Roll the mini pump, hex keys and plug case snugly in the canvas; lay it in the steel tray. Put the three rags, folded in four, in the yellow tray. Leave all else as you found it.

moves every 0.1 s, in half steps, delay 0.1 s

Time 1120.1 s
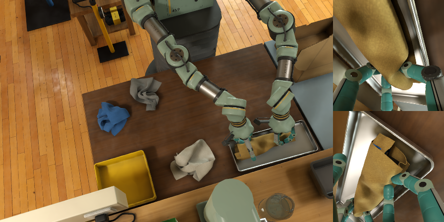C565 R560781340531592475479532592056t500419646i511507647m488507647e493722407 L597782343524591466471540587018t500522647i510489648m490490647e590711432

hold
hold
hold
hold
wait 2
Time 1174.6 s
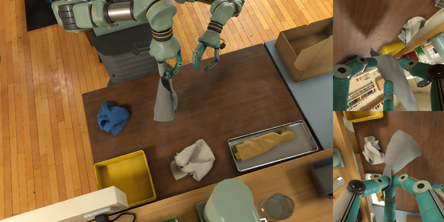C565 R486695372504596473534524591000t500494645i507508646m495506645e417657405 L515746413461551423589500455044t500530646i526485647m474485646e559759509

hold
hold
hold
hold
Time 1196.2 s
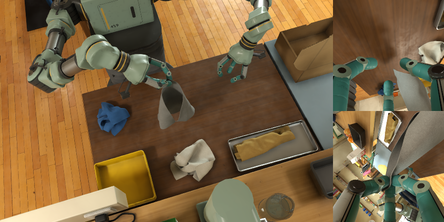C565 R486694363577563491486531594000t500494645i508508646m495506645e380695376 L542742399465591475559500419044t500530646i526485647m474485646e571709480

R526494442508526515500
R526496443506524515500
R520498453504518511500
R515500460
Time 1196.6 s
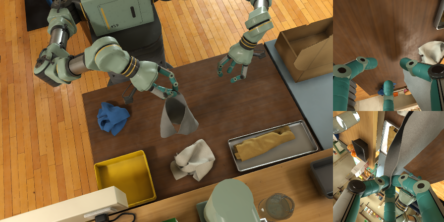C565 R490694353570570485495526596000t500494645i507507646m495506645e388689378 L542742399465591475559500419044t500530646i526485647m474485646e571709480

R509502469
R509504473 L496496501
R506504475
R508506477
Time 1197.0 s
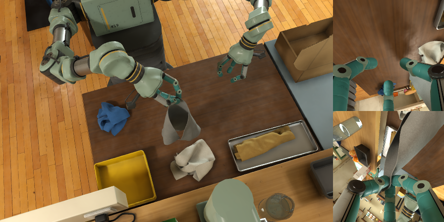C565 R492695348568571483497525597000t500494645i507507646m495506645e394687379 L542742399466591475559500419044t500530646i526485647m474485646e571709480

R505510485
R501514494
R495518503
R493520507
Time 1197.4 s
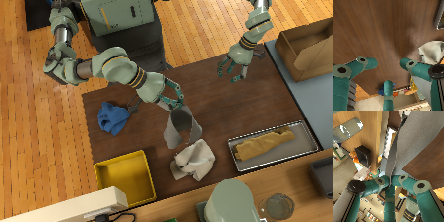C565 R493697346568571483497525597000t500494645i507507646m495506645e396688380 L542742399465591475559500419044t500530646i526485647m474485646e571709480

R492522509
R494524511
R493524519
R491524529
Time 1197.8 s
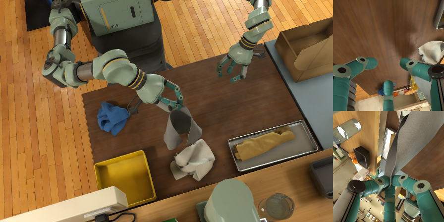C565 R493700347568571483498525597000t500494645i507507646m495506645e394691378 L542742399465591475558500419044t500530646i526485647m474485646e571709480

R486526536
R485528540
R485528540
R485526542
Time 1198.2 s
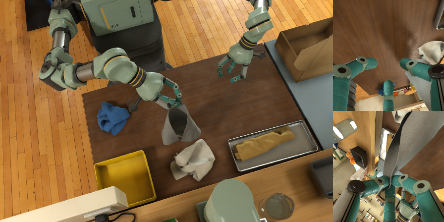C565 R491705352568571483498525597000t500494645i507507646m495506645e390694377 L542742399465591475559500419044t500530646i526485647m474485646e571709480

R485526540
R485528542
R485528540
R485528540
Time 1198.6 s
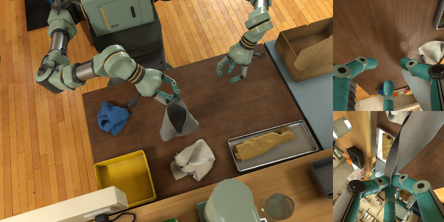C565 R489709357568571483498525597000t500494645i507507646m495506645e386697376 L542742399465591475559500419044t500530646i526485647m474485646e571709480

R485526540
R485528542
R487526542
R487528542
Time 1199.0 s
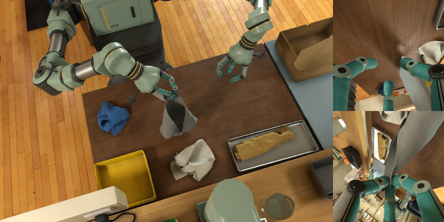C565 R488714363568571483498526597000t500494645i507507646m495506645e383699375 L542742399465591475559500419044t500530646i526485647m474485646e571709480

R485526540
R485526540
R485526540
R485526540
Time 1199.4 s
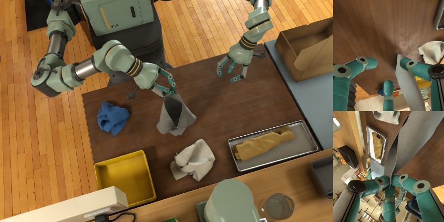C565 R486718369568571483498526597000t500494645i507507646m495506645e380701375 L542742399465591475559500419044t500530646i526485647m474485646e571709480

R485528542
R485528540
R487528542
R487526540
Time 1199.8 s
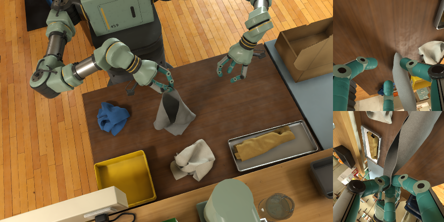C565 R484723375568571483498525597000t500494645i507507646m495506645e378703375 L542742399465591475559500419044t500530646i526485647m474485646e571709480

R487526542
R485526540
R485526542
R485526540
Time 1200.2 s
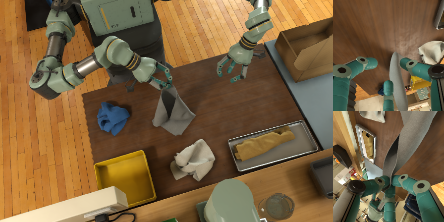C565 R483727382568571483498526597000t500494645i507507646m495506645e377705374 L542742399465591475559500419044t500530646i526485647m474485646e571709480

R485526540
R487526538
R489518529
hold
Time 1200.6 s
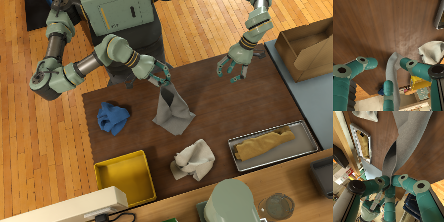C565 R481732387568571483498525597000t500494645i507507646m495506645e376706374 L542742399465591475559500419044t500530646i526485647m474485646e571709480

hold
hold
hold
hold
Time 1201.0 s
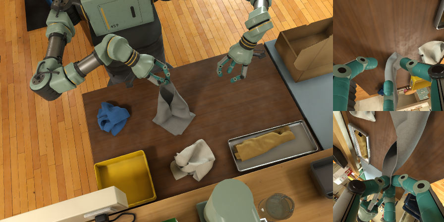C565 R480733389568571483498525597000t500494645i507507646m495506645e376707374 L542742399465591475559500419044t500530646i526485647m474485646e571709480

hold
hold
hold
hold
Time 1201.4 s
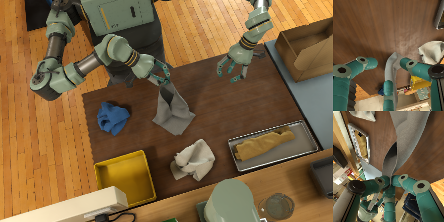C565 R480733389568571483498525597000t500494645i507507646m495506645e376707374 L542742399465591475559500419044t500530646i526485647m474485646e571709480

hold
hold
hold
L490500496507486505500t500498500i497502500m502501500
L486504489514474511500t500490500i491505500m509505500
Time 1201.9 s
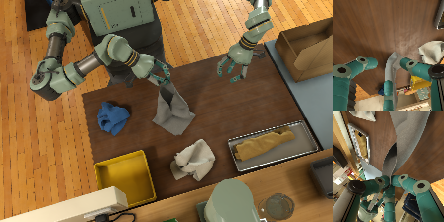C565 R480733389568571483498525597000t500494645i507507646m495506645e376707374 L542742399465591475559500419044t500530646i526485647m474485646e571709480

L478506484520462514500t500497499i495503498m504502499
L477508482522458516500t500490496i486508494m513508494
L475508482524456516500t500496500i497502500m504502500
L476510484523456518500t500498502m501501502
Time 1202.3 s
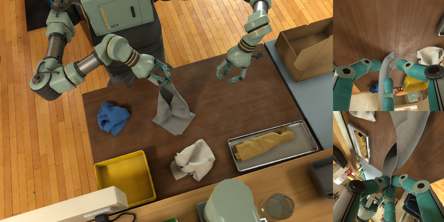C565 R480733389568571483498525597000t500494645i507507646m495506645e376707374 L540743397464590477570511430028t500523645i518490645m481489645e571708477

R497498504 L475508482523456518500t500500502m499499503
L477508482523456518500t500497499i496503498m504502498
L477508482523456518500t500489495i485508493m514508493
L477508482523456518500t500498499i497502499m503502499e493490479
